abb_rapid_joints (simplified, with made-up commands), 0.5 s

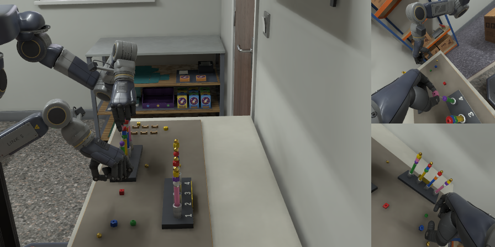R joints -91 -53 99 120 47 -79 19, 423 -318 890, 0 0 -100, 100 1 0, 14, tips 17 26 106, 17 68 108, 7 44 74, -10 40 66, -21 39 59. L joints 4 57 -47 91 67 -92 -24, 416 -84 953, 0 0 -100, 0 100 0, 2, tips 15 -35 125, 16 -60 126, 7 -45 64, -10 -41 58, -22 -41 52. Torso joints 529. Base. Camera 631 -1271 1462, -1 92 -39, 100 0 -3
T_ROB_R: MoveAbsJ [-90.7,-52.8,98.9,120.3,47.2,-79.3,19.4], v10, fine, tool0;
T_ROB_R: g_MoveTo 14.4;
T_ROB_R: Set_thumb [17.5,26.4,106.4];
T_ROB_R: Set_index [17.2,68.0,108.0];
T_ROB_R: Set_middle [6.5,43.6,73.8];
T_ROB_R: Set_ring [-9.9,40.1,65.8];
T_ROB_R: Set_little [-21.4,38.8,59.2];
T_ROB_L: MoveAbsJ [4.2,57.0,-46.8,91.0,66.6,-92.4,-24.4], v10, fine, tool0;
T_ROB_L: g_MoveTo 2.2;
T_ROB_L: Set_thumb [15.0,-35.1,124.5];
T_ROB_L: Set_index [15.6,-59.8,125.6];
T_ROB_L: Set_middle [6.7,-44.7,64.3];
T_ROB_L: Set_ring [-10.4,-41.3,57.8];
T_ROB_L: Set_little [-21.8,-41.2,52.1];
Set_torso [529.2];
Set_base [0.0,0.0,0.0];

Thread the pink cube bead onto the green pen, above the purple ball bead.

T_ROB_R: MoveAbsJ [-90.8,-52.9,99.1,120.3,47.3,-79.4,19.4], v10, fine, tool0;
T_ROB_R: Set_thumb [17.5,26.5,106.4];
T_ROB_R: Set_middle [6.5,43.7,73.4];
T_ROB_R: Set_ring [-9.9,40.0,65.8];
T_ROB_R: Set_little [-21.1,38.8,59.2];
T_ROB_L: MoveAbsJ [6.1,53.8,-49.6,91.3,65.2,-89.6,-26.5], v60, fine, tool0;
T_ROB_L: g_MoveTo 0.0;
T_ROB_L: Set_thumb [15.4,-43.0,122.5];
T_ROB_L: Set_index [16.6,-52.1,123.4];
T_ROB_L: Set_middle [6.7,-44.1,64.8];
T_ROB_L: Set_ring [-10.6,-41.5,57.7];
T_ROB_L: Set_little [-21.3,-40.8,52.3];
Set_base [-0.1,0.2,0.0];
